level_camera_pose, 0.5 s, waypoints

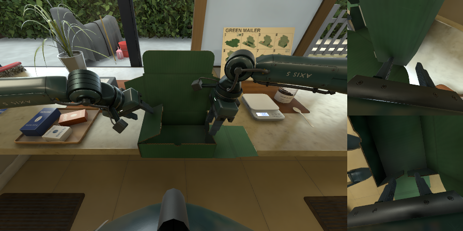R 127 335 324, -14 99 1, 1 -1 100, 48. L -110 318 366, 40 78 49, -89 45 1, 57. Base. Head 0 42. Camera 1337, 0 67 75, 100 0 0
R532584331486599501501499600048 L472579342540578549411545501057 B500500500 E500500

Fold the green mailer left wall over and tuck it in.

R532585331487599500501500600054 L477589342512586549401513501046
